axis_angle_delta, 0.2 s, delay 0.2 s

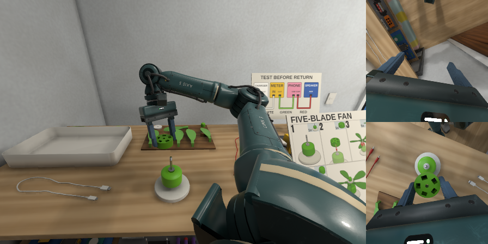R 368 -379 177, -25 9 -96, 35 94 -1, 59. L 485 191 287, 0 0 -100, 0 100 0, 110. Base. Head -55 24. Camera 82 -76 427, 52 -75 -41, -82 -57 0

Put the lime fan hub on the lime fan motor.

right position: -0.1 0.0 -0.9; rotation: 0.55 0.26 0.79 0.5; gripper: 4.9
left position: 0.0 0.0 0.0
base: 0.0 0.0 0.0
head: 0.1 0.0
